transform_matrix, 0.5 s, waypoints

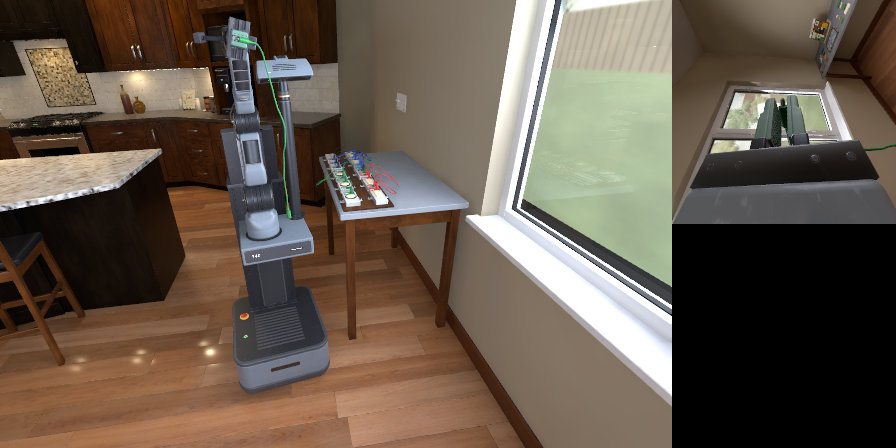R 421 2 1540, 100 1 -4, -3 -26 -97, 11. Base. Camera 1433 -37 1499, -86 23 -45, 28 96 -4
matrix: 0.020 -0.032 0.999 0.421 -0.967 -0.256 0.011 0.002 0.255 -0.966 -0.036 1.540; gripper: 0.011
base: 0.000 0.000 0.000

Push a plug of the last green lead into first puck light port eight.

matrix: 0.019 -0.032 0.999 0.422 -0.967 -0.255 0.011 0.003 0.255 -0.966 -0.036 1.540; gripper: 0.000
base: -0.046 0.002 -0.089
